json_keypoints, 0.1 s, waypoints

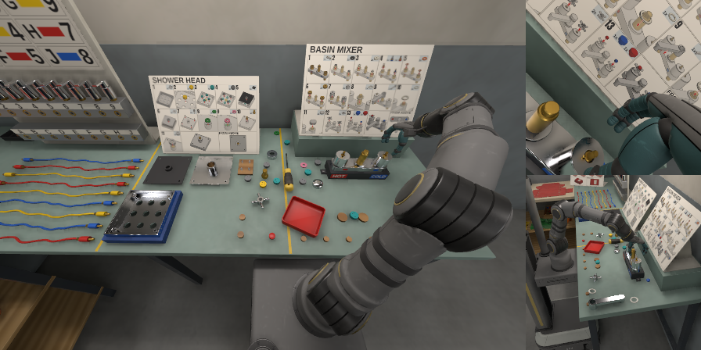R 475 -276 937, 0 0 -100, 100 -1 0, 54, tips 13 6 104, 20 72 105, 6 73 106. Base. Head 0 50. Camera 17 158 1331, 64 0 -77, 0 -100 0
{"arm": {"points": [475.3, -276.2, 1057.3, 438.2, -275.2, 937.4, 512.1, -276.3, 937.3], "thumb": [12.7, 6.0, 104.5], "index": [19.7, 72.2, 105.1], "middle": [5.7, 72.7, 105.5]}, "base": [0.0, 0.0, 0.000], "head": [-0.001, 0.873]}

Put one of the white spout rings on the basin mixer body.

{"arm": {"points": [475.0, -276.2, 1068.8, 437.4, -275.1, 948.8, 512.1, -276.2, 948.7], "thumb": [12.0, 5.5, 104.5], "index": [20.6, 71.7, 105.1], "middle": [5.7, 72.6, 105.5]}, "base": [0.1, 0.3, 0.001], "head": [-0.005, 0.875]}
